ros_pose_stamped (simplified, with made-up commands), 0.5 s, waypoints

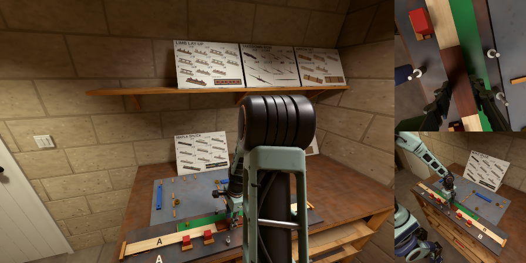R 374 -135 58, 0 0 -100, 100 0 0, 37. Base. Camera 10 114 691, 90 -21 -39, -23 -97 0
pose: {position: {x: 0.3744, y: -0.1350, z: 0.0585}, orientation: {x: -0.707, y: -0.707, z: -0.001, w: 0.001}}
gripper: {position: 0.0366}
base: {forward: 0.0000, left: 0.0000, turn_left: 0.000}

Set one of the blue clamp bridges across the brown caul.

pose: {position: {x: 0.3748, y: -0.1356, z: 0.0675}, orientation: {x: -0.707, y: -0.707, z: -0.001, w: 0.001}}
gripper: {position: 0.0478}
base: {forward: -0.0001, left: 0.0000, turn_left: 0.000}
